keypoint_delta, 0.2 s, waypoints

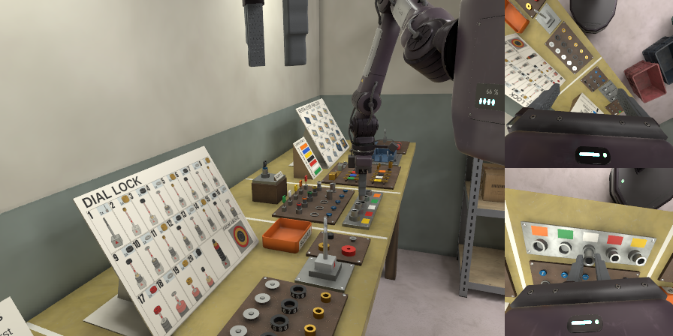R 326 415 1129, 0 100 0, -24 0 -97, 21. L 24 -5 448, 0 100 0, 31 0 -95, 110. Base. Camera 471, -2 27 96, 100 6 0

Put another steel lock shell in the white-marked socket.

R500510500495501480505501519 L500500500500500500500500500 B500500500
